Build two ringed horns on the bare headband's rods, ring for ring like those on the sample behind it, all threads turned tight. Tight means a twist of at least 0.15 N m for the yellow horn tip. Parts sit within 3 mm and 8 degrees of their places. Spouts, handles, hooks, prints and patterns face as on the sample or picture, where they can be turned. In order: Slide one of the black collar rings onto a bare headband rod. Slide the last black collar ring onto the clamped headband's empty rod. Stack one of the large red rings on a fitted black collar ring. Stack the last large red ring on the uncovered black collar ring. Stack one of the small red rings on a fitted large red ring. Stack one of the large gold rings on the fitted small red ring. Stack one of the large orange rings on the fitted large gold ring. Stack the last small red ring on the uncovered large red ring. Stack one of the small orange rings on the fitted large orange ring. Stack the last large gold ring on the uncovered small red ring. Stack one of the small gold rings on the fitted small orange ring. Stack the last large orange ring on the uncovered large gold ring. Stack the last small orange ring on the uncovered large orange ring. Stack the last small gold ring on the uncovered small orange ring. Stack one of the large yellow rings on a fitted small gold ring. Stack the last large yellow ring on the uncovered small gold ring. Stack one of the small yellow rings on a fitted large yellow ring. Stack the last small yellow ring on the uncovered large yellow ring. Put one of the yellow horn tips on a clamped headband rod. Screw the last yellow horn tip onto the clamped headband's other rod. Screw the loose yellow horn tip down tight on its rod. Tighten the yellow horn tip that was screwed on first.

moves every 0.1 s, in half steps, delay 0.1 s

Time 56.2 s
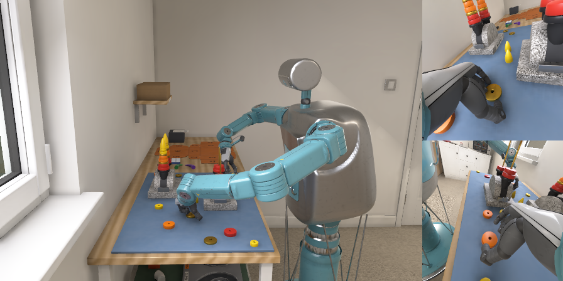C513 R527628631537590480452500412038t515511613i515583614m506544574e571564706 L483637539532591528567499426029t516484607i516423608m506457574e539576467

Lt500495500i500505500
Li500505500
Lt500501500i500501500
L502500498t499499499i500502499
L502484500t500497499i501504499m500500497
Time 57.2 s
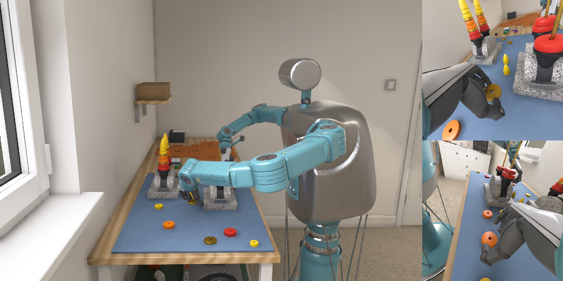C513 R527628630537590480452500412038t515511613i515583614m506544574e571564706 L485622543532591527565500424022t516480606i517428608m506456570e539569465

L527402552502516498500t501497499i501504499m500500497e484456514
L529402554502516498500m500500497e484456520
L529402552500516500500t501496499i501505499m500500497e484454524
L529402552500514500500t500498499i500503499m500499498e482454528
L529404552500514498500i500502499e480456534
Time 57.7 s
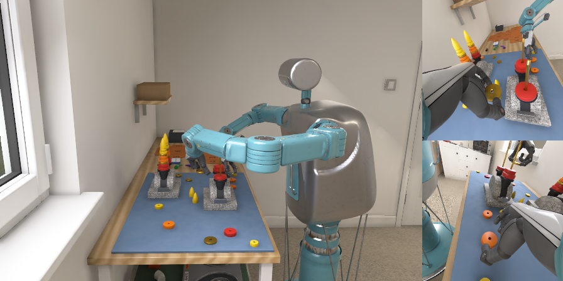C513 R527628630537591480452500412038t515511613i515583614m506544574e571564706 L493597556536591522554500416022t517480607i517428608m506456565e535557469

L531406556500516498500m500500501e482458536
L539420566500516500500e479460544
L545442581502514500500m500500502e477468550
L551470591502514500500t499499500e477476554
L551494589500512500500e479482554
